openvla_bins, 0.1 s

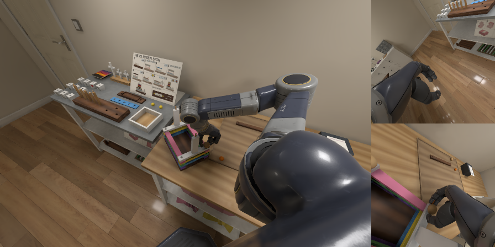R 95 92 648, -7 81 58, 88 -23 42, 30, tips 14 24 124, 24 69 125, 6 70 125, -10 40 63, -21 39 58. L -538 291 274, 0 69 72, 70 52 -49, 32, tips 15 -23 124, 23 -70 125, 7 -70 125, -10 -40 66, -22 -39 59. Base. Head -34 46. Camera 651, 0 -69 -72

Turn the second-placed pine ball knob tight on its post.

128 126 126 128 128 128 98 128 128 128 128 128 128 128 128 128 128 128 129 128 128 128 128 128 128 128 128 128 86 128 128 128 128 128 128 128 128 128 128 128 128 128 128 128 128 128 128 128 128
